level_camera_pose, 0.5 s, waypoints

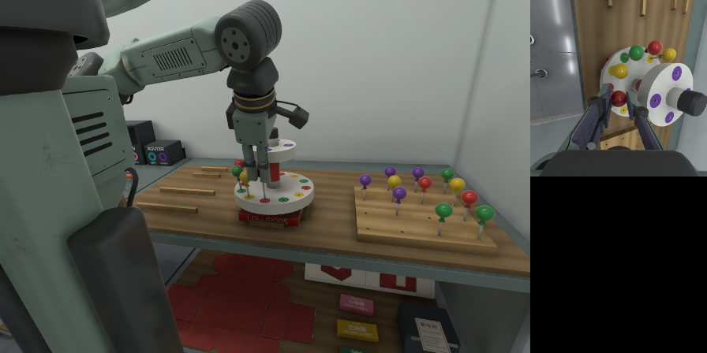R -20 179 490, 0 91 43, 26 -41 88, 24. Base. Camera 335, -2 38 93, 100 6 0
R495545373500591543526459588024 B500500500

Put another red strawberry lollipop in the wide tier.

R495548373499591541526461588021
